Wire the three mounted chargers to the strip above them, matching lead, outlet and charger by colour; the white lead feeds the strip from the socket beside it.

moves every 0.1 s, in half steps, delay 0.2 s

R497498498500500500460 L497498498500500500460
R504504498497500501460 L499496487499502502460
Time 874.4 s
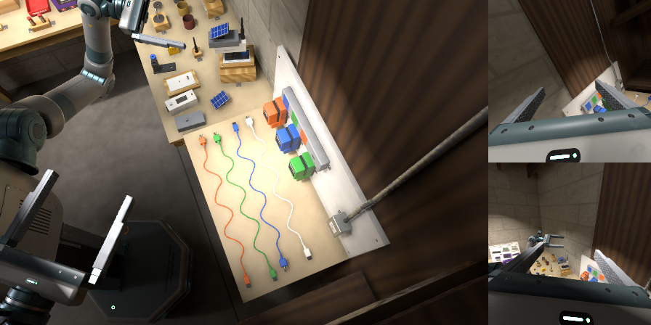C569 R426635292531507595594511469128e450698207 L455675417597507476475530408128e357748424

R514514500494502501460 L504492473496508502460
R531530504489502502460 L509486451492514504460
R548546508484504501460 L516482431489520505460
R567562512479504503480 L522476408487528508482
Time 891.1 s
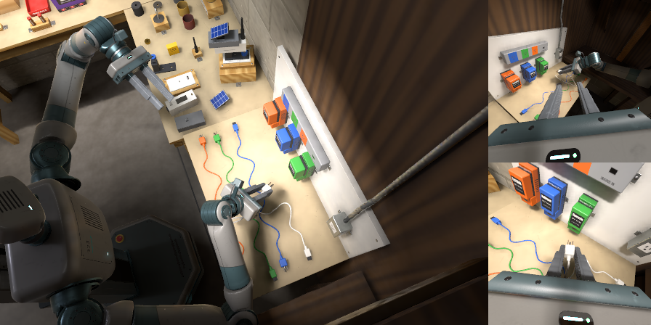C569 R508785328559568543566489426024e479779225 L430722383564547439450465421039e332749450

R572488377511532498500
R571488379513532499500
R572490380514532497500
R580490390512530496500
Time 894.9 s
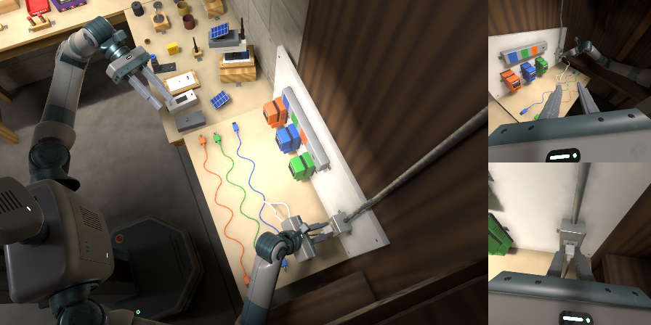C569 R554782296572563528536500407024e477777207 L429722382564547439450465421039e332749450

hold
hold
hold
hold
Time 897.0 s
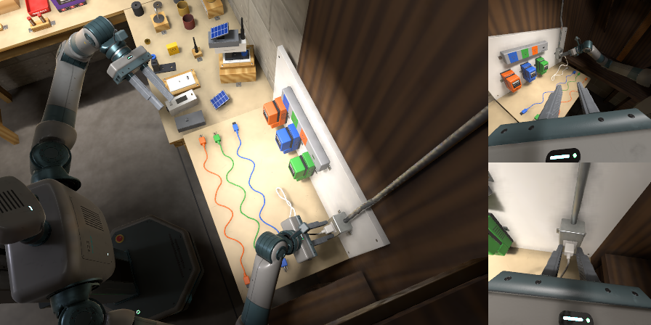C569 R553782296572563527535500406035e477777206 L430722383564547439450465421039e331749450

R405462462500484500500
R390466456500474500500
R379472454502466501500
R374476458502462501500
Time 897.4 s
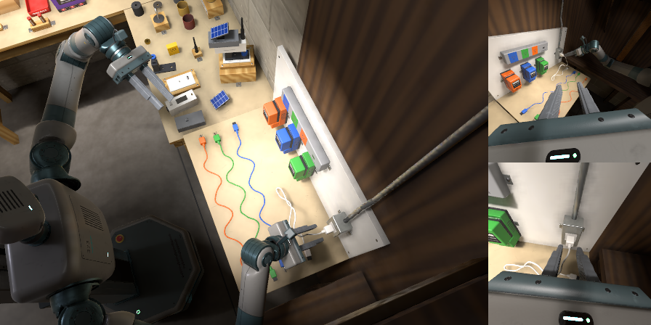C569 R540775291571563531540500409035e475775195 L430722383564547439450465421039e331749450

R373480469502458501500
R385488506500456500500
R400498548499454502500
R421508591499454502500
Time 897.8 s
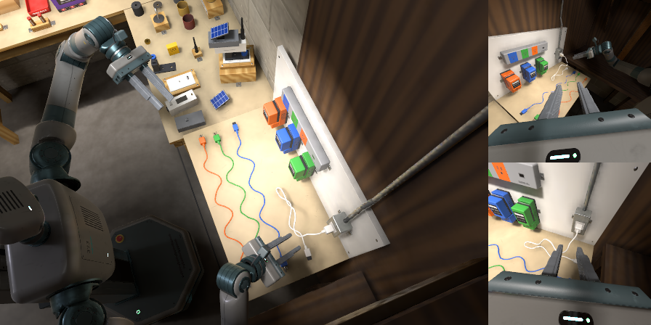C569 R522772285564562545557500418035e469773183 L430722382564547439450465421039e331749450

R439516618499456502500e528518565
R450520630502458501500e531522582
R453520633502460501500
R454520631503460499500
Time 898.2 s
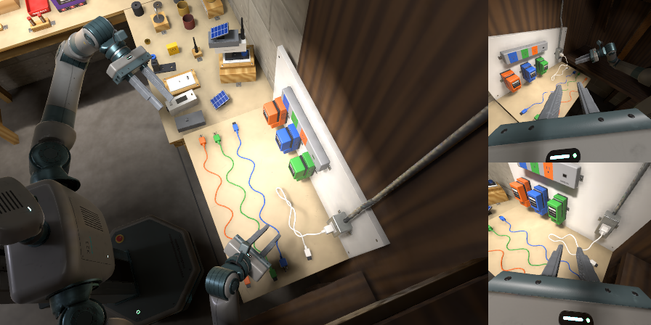C569 R507773296551563559576500435035e470774184 L430722383564547439450465421039e332749450

R454520631503462499500
R457520630501462498500
R460522630501462498500
R461524628500462500500
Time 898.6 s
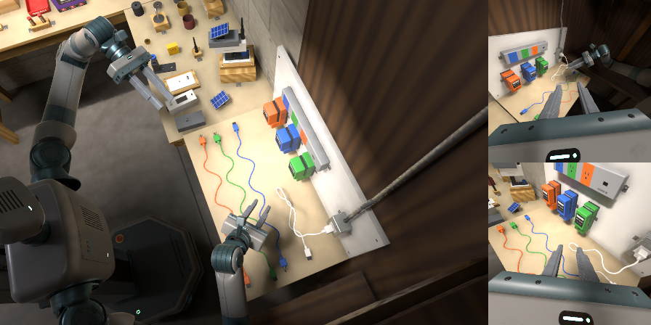C569 R499777322534562571590500457035e476779204 L430722383564547439450465421039e332749450

R461526628502462501500
R464524628503462499500
R465526629503462499500
R466528627501462498500
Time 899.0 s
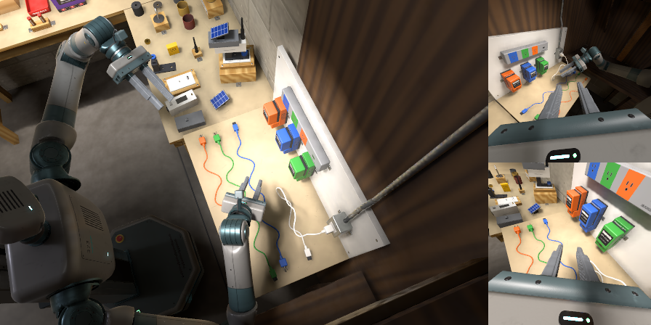C569 R493781342519563576597500475035e478781217 L430722383564547439450465421039e332749450

R468530626501462498500
R468530626501464498500
R470530625503464499500
R470536622502466501500
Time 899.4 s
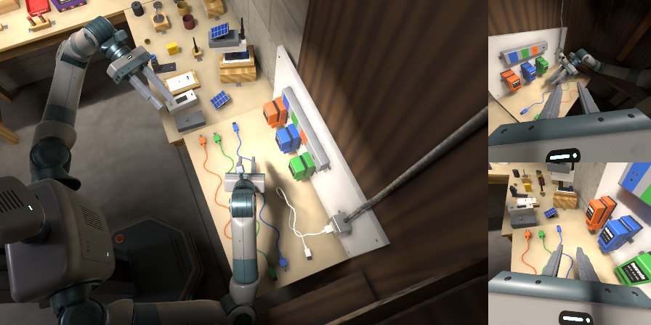C569 R487787367499562578600500501035e478782241 L430722383564547439450465421039e332749450

R472544616502468501500
R474558598501474498500
R477570579501482498500
R484572552501490498500
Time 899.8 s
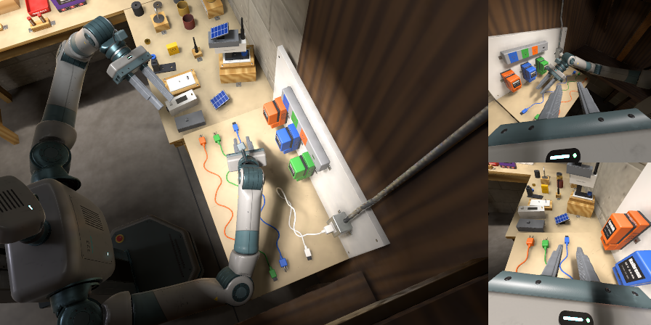C569 R482793388483562577598501521035e475780260 L430722383564547439450465421039e332749450

R489564531
R494546515
R494530508
R498514503
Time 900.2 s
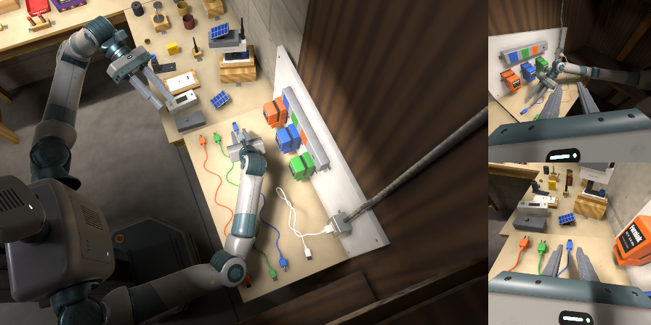C569 R479805398478562576596500528035e470784267 L430722383564547439450465421039e332749450

hold
hold
hold
R497504505
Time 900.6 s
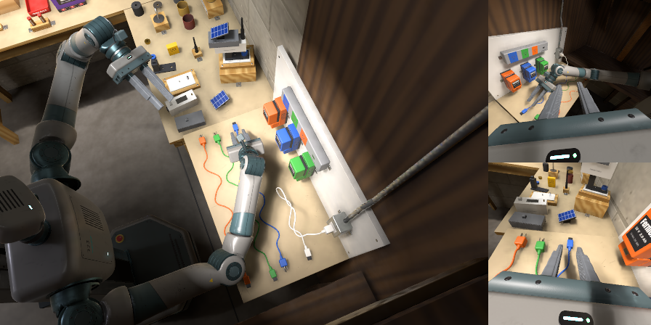C569 R479808399479562576596500527035e470785268 L430722383564547439450465421039e332749450

R494514515500498500500
R490526529
R488532538
R487534540
R489530534
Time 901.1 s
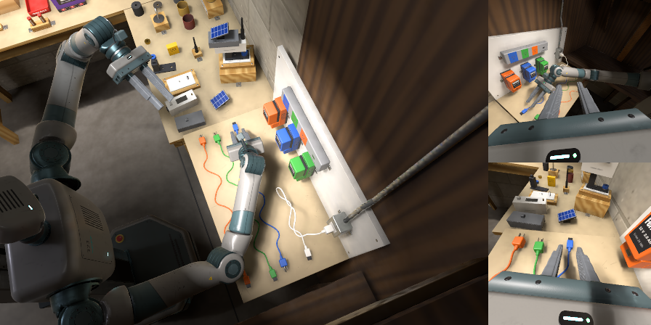C569 R478811402478562576596500528035e467786272 L430722383564547439450465421039e332749450

R490522522
R494514513
hold
hold
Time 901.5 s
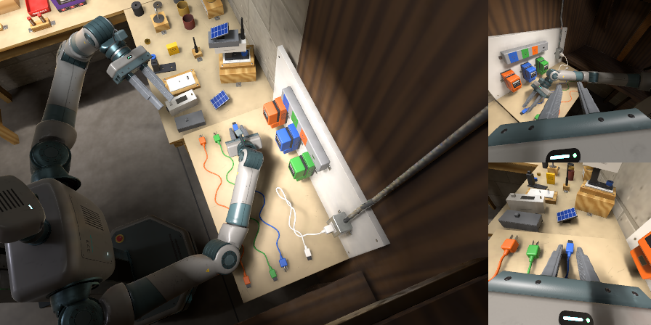C569 R477816408478562575596500528035e465786276 L430722383564547439450465421039e332749450

hold
hold
R498496499500498500465
hold
hold
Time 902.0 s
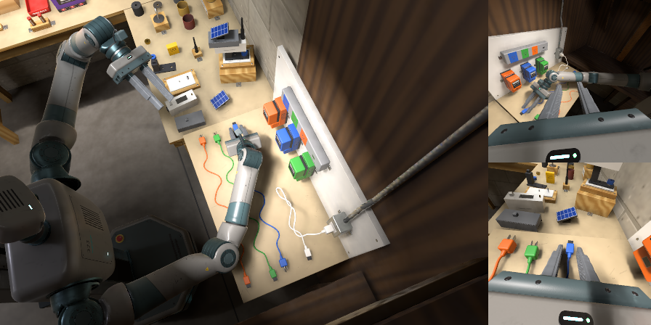C569 R477817408478562576596500528035e464786277 L430722383564547439450465421039e332749450

R498498496
hold
hold
hold
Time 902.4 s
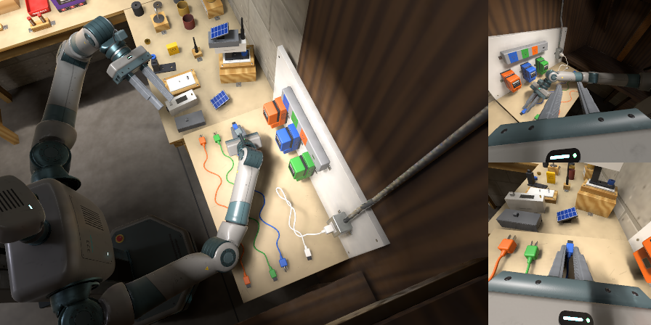C569 R477817408477562575596500529019e464786277 L430722383564547439450465421039e332749450

R499492497500506500500
R501488496497512501500
R502480494494522501500
R503476492493528500500
R501470491490534500500
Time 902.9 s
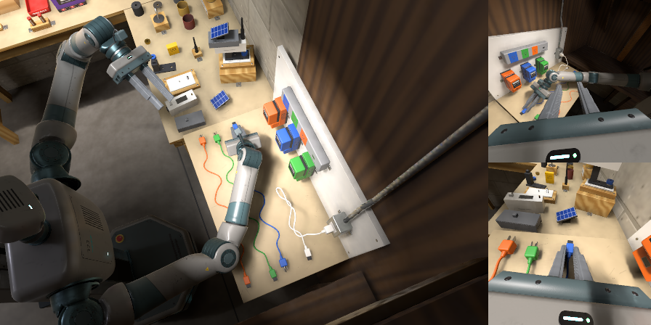C569 R477816408480562576597501525019e465786276 L430722383564547439450465421039e332749450

R501466491489538502500
R502462489487542501500
R503462488486544503500
R505462486486546503500
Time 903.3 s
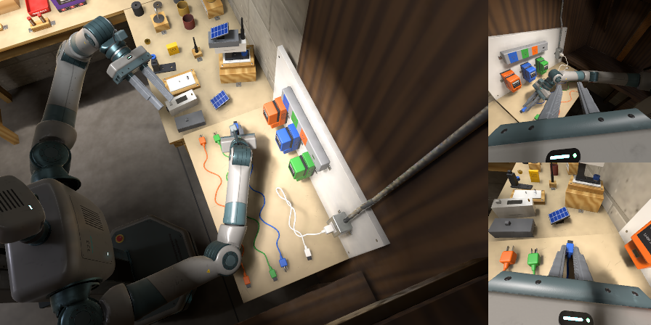C569 R477813407493566575600502508019e467784275 L430722383564547439450465421039e332749450

R505460486486546503500e493480532
R503460485487546501500
R503462485487546501500
R504464481487548501500
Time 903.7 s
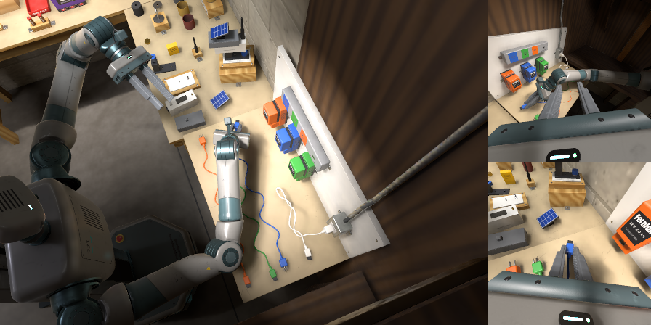C569 R478807406510572569598503482019e467781277 L430722383564547439450465421039e332749450

R508468474488548499500
R514474461495548497500
R522482450499546494500
R530490435504546491500e515490481
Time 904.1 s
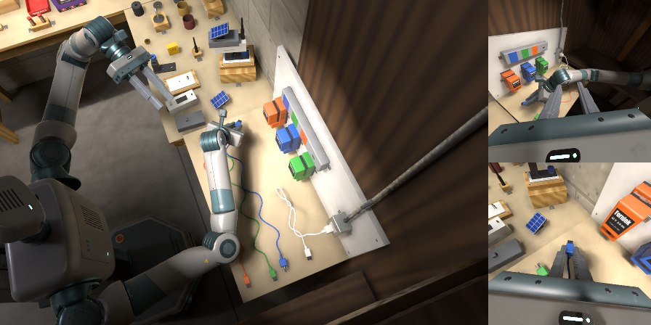C569 R479800402529577556588501453019e466776284 L430722383564547439450465421039e332749450

R535496427508546488500e528478466
R539498422509546487500e537464460
R540500421511544488500e537458460
R538500419511544488500e533456467
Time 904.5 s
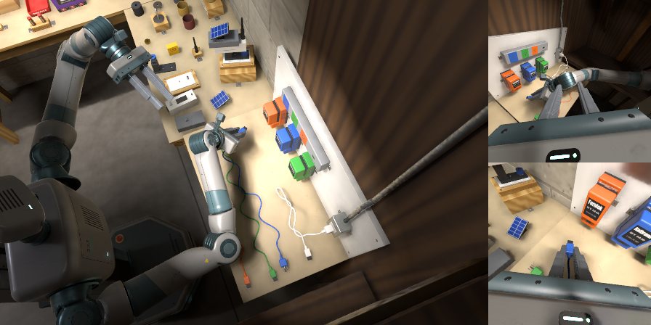C569 R483799394546574549574498433019e468775281 L430722383564547439450465421039e332749450

R540500421511544488500e530450470
R548502426511544488500e526444479
R558504436511542488500e522438489
R572504462507530490500e518434495
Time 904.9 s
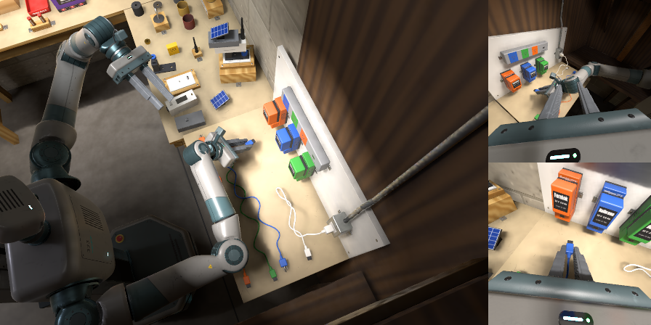C569 R490799381563567540554499416019e474768274 L430722383564547439450465421039e332749450

R580502489503518495500e510444507
R574500509501508498500e503464509
R558500515e499486509
R538500512e498496506
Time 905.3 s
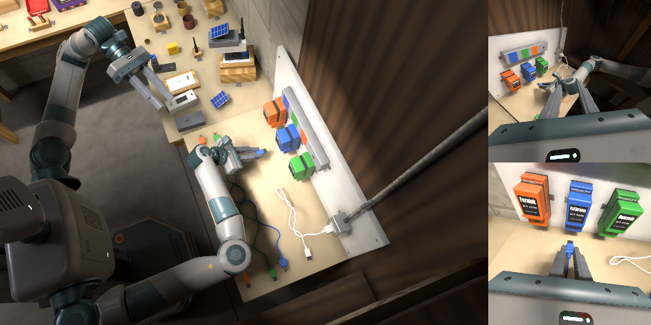C569 R502800373574561529537500407019e477758272 L430722383564547439450465421039e332749450

R520498506
R509498501
hold
hold
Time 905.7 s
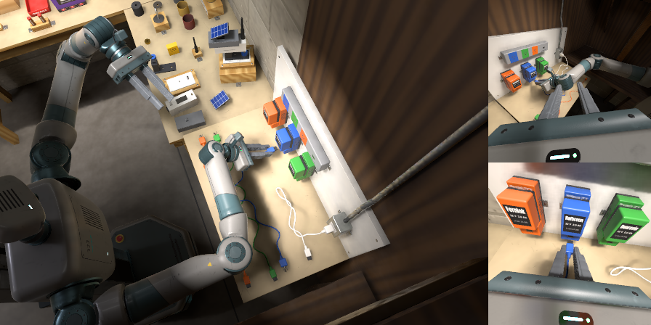C569 R510801376574561528535500406019e477755273 L430722383564547439450465421039e332749450

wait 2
R501498498
R506500502
R509500504
R509498504
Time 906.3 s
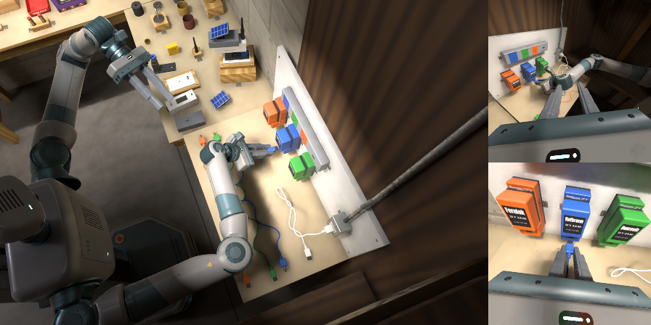C569 R511801376574561528536500407019e477755273 L430722383564547439450465421039e332749450

R511498502
R511496502
R511496502
R511496502
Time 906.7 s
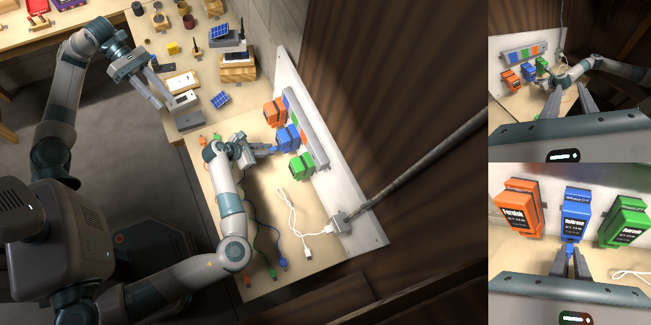C569 R513801377574561528536500407019e477755274 L430722383564547439450465421039e332749450

R512498501
R512498501
R513498502
R517498504
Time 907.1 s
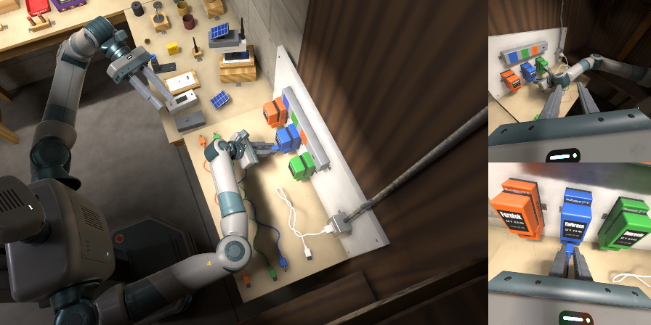C569 R514801378573562528535500406019e477755274 L430722383564547439450465421039e332749450

R517498504
R517498504
R518498505
R522498507
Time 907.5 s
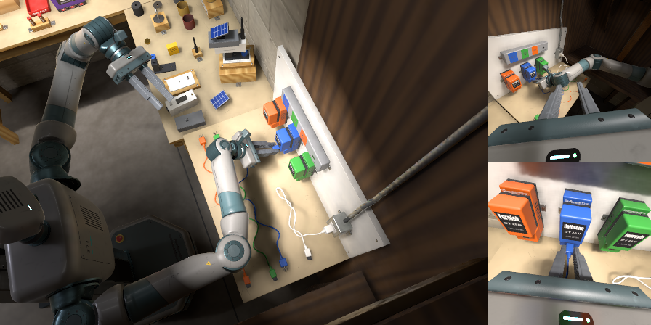C569 R515801378573562528535500406019e477755275 L430722383564547439450465421039e332749450

hold
R515498503
hold
hold
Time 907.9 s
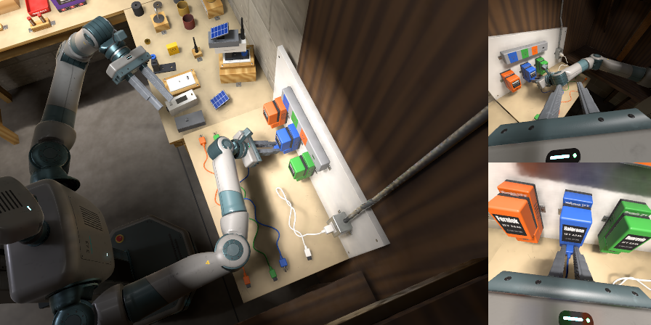C569 R517801378573563527535500406019e476755276 L429722383564547439450465421039e332749450

R504498498
R495498494
R492498494
hold
hold
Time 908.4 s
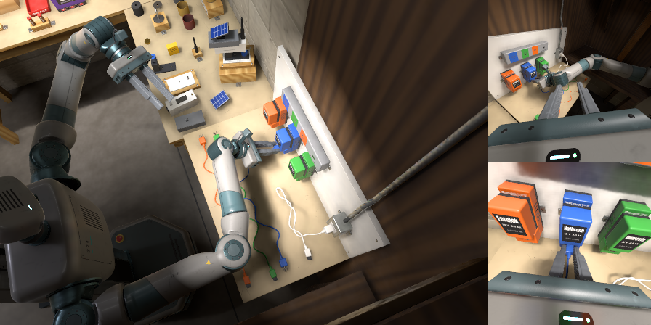C569 R517801378574562528535500406019e477755275 L430722383564547439450465421039e332749450

R493496495499500502500
hold
hold
hold
